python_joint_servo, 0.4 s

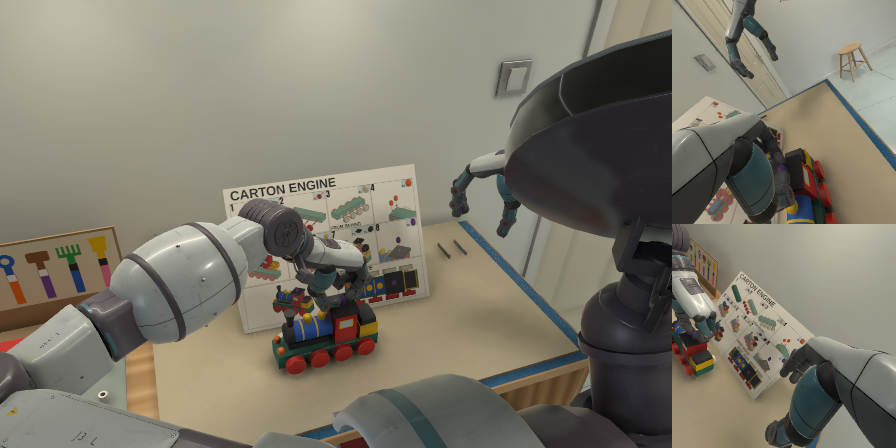R joints 102 68 -64 123 74 -69 34, 656 -238 254, -2 6 -100, 92 39 0, 76, tips 22 10 153, 34 106 155, 9 106 155. L joints 99 51 -76 114 88 -53 -15, 645 54 126, 2 -8 -100, -27 96 -8, 0, tips 25 -42 132, 27 -70 134, 9 -55 88. Torso joints 419. Base. Camera -66 326 822, 78 -28 -56, -33 -94 2
right.servo_j([1.788, 1.189, -1.112, 2.153, 1.300, -1.203, 0.590])
right.gripper.move(0.076)
right.move_thumb(0.022, 0.010, 0.153)
right.move_index(0.034, 0.106, 0.155)
right.move_middle(0.009, 0.106, 0.155)
left.servo_j([1.729, 0.884, -1.328, 1.997, 1.541, -0.930, -0.270])
left.gripper.move(0.000)
left.move_thumb(0.025, -0.042, 0.132)
left.move_index(0.027, -0.070, 0.134)
left.move_middle(0.009, -0.055, 0.088)
torso.move(0.419)
base.move(0.000, 0.000, 0.000)

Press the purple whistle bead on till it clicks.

right.move_thumb(0.022, 0.009, 0.153)
right.move_index(0.034, 0.107, 0.155)
left.servo_j([1.731, 0.884, -1.326, 1.998, 1.543, -0.932, -0.269])
left.move_thumb(0.025, -0.046, 0.131)
left.move_index(0.028, -0.066, 0.133)
left.move_middle(0.009, -0.055, 0.083)
